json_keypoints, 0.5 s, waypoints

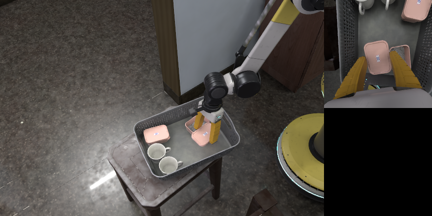R 595 207 611, 11 13 -98, 75 -66 0, 69. Camera 542 849 1640, 19 -58 -79, -98 -19 -10
{"arm": {"points": [582.1, 190.8, 729.2, 561.8, 236.2, 611.2, 628.9, 177.2, 610.8]}}

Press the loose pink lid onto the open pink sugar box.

{"arm": {"points": [588.8, 172.5, 728.6, 576.1, 213.9, 609.9, 635.3, 161.7, 611.7]}}
